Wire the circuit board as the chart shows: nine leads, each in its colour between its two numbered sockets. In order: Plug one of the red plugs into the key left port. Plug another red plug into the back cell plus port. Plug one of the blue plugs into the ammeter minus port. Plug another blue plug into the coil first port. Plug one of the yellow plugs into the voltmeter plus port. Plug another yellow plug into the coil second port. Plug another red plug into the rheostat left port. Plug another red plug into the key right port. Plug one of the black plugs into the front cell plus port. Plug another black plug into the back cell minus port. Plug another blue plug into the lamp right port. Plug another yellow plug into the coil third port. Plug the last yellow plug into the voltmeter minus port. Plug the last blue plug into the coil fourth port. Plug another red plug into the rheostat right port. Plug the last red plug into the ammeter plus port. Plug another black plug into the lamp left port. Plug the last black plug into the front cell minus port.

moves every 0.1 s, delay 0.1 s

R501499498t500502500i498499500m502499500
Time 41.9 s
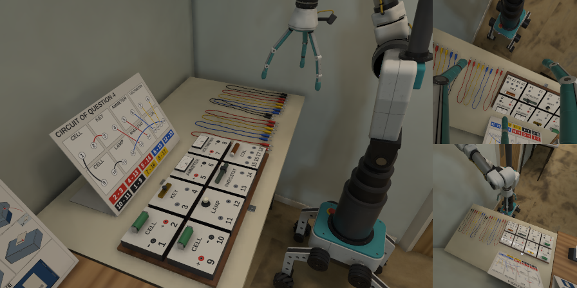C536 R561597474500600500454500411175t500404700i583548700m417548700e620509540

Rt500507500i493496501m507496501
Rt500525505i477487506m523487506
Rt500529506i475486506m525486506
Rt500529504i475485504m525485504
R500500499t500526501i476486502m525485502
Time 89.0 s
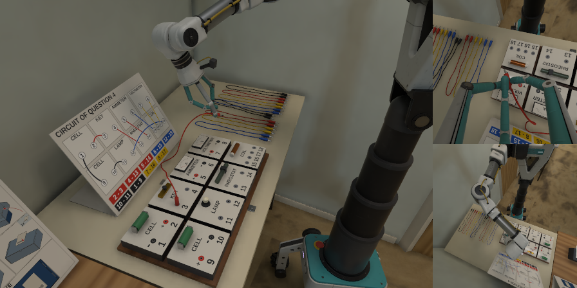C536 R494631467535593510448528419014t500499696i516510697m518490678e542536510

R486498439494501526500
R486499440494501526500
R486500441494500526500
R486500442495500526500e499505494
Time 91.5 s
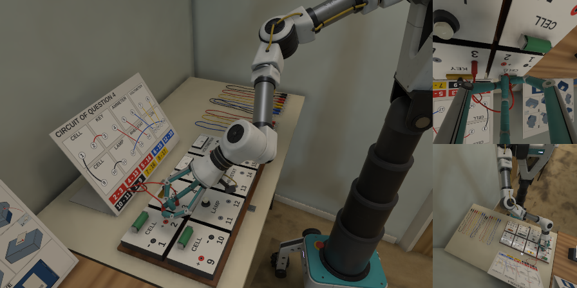C536 R464652386429570491461450422014t500499696i516510697m518490678e545568473

R502507504491499500500
R502506503492499500500
R502505502
R501504500
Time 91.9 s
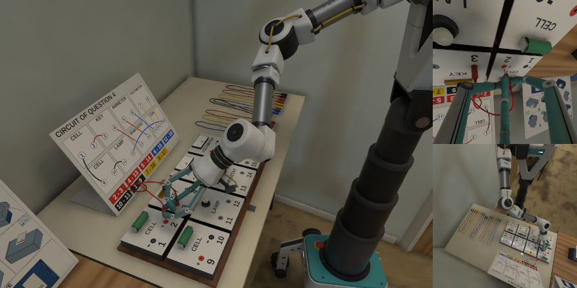C536 R465654387429569484462444427014t500499696i516510697m518490678e547570478

R501504499
R501504499
R501504499
R501504499
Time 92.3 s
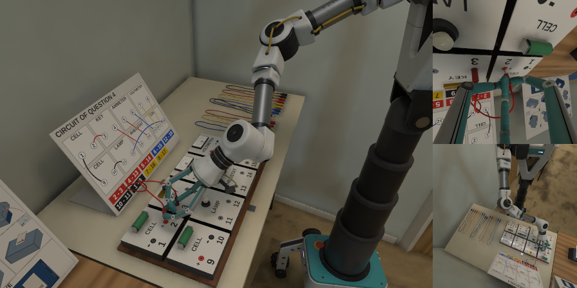C536 R465656387429569483462443427014t500499696i516510697m518490678e547571478

hold
hold
hold
R501504500
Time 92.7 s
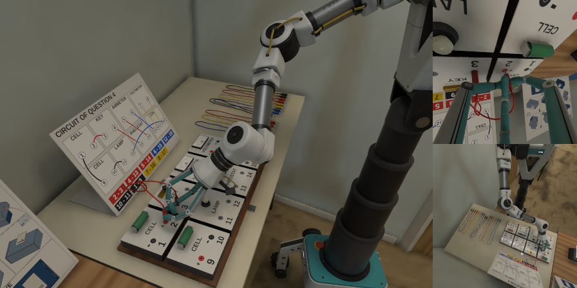C536 R465657387429569483462443427014t500500696i516510697m518490678e548572477

R502508500
R502509500
hold
R501505500500501500500
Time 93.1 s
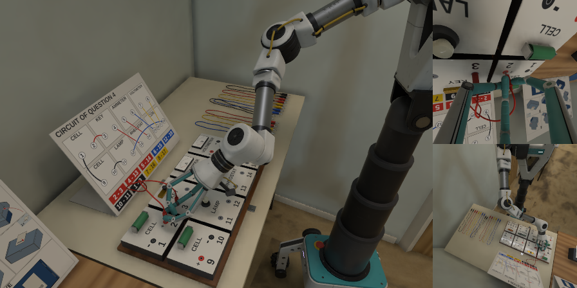C536 R465659387429569483462443427014t500501695i515512697m518490678e548573477

hold
hold
R501502499500500500500
hold
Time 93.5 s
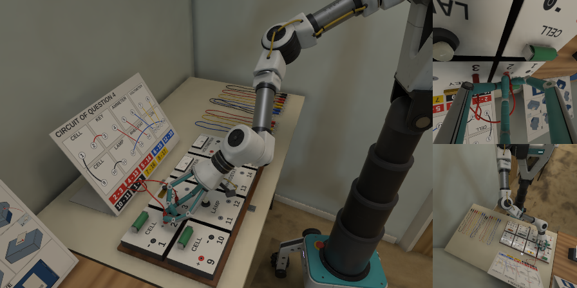C536 R465659387429568483462442428014t500501695i515512697m518490678e549574477

hold
R501502500
Rt500497503i504502500
Ri508504500
Rt500497503i509505499
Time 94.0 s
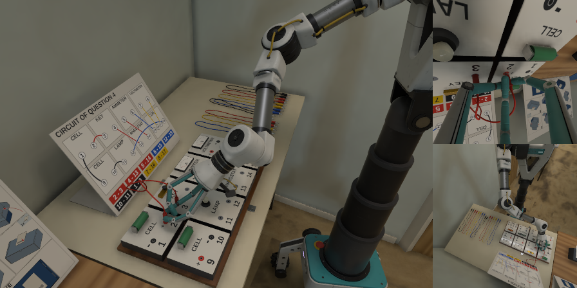C536 R465659387429568483462442428016t500499697i517514697m518490678e549574477

Rt500498502i506503500
Rt500501500i500498501
Rt500501499i497496502
Ri497496502
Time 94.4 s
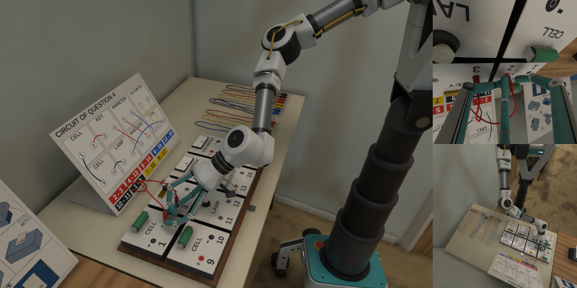C536 R465659387429568483462443428021t500498699i523516698m518490678e549574477

hold
hold
hold
R500496500499500500500
R500492500498500500500e497494505
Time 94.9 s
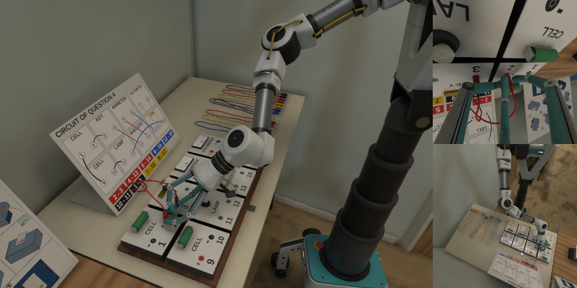C536 R465659387429568483462442428019t500498698i521513699m518490678e549574477

R499488500496500499500
R500487499496500499500
R501489498496500499500
R501491497496500499500
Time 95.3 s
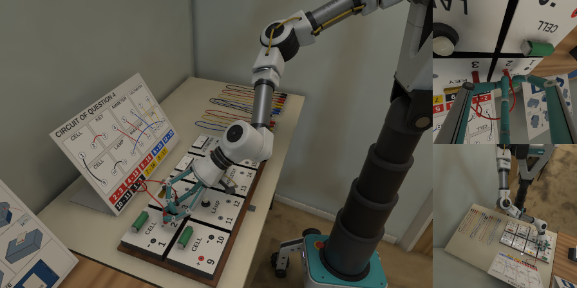C536 R465656387430568480461440430019t500498698i521513699m518490678e548572480

R501494497
hold
hold
hold
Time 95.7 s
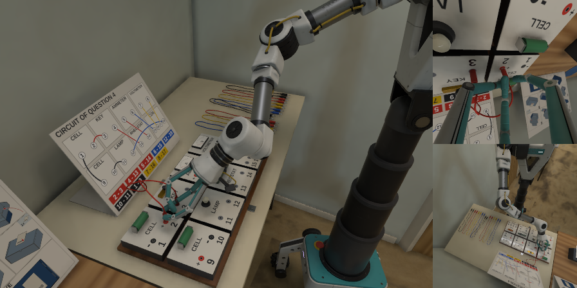C536 R465655387430568478461438432019t500498698i521513699m518490678e548572481

Ri494496501
Ri488493496
Ri488493496
Ri488493496
Rt500501499i489493495
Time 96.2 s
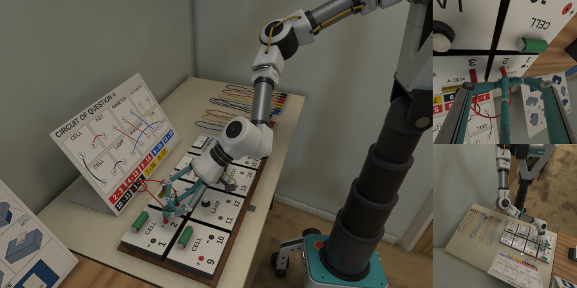C536 R465655387430568478461438432012t500498698i512507697m518490678e548572481

Rt500502498
Rt500503498
Rt500505498
Rt500506499
Rt500507499
